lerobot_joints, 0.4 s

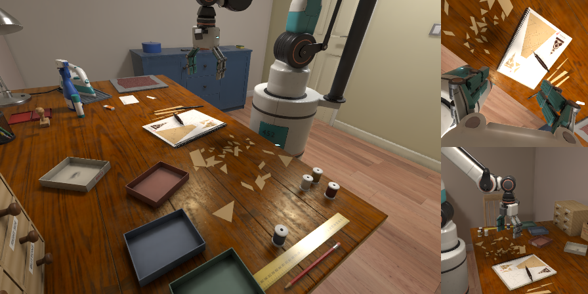R joints 48 -4 131 0 90 -48, 269 -266 222, 0 0 -100, 1 -100 0, 108. Torso joints 65. Camera 990 154 425, -76 -36 -53, -45 89 5
{"j1.pos": 48.0, "j2.pos": -4.4, "j3.pos": 131.2, "j4.pos": -0.1, "j5.pos": 90.1, "j6.pos": -48.4, "grip.pos": 90, "t1.pos": 65.1}

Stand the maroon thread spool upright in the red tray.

{"j1.pos": 35.7, "j2.pos": -7.4, "j3.pos": 133.1, "j4.pos": 0.1, "j5.pos": 90.1, "j6.pos": -42.2, "grip.pos": 81, "t1.pos": 65.0}
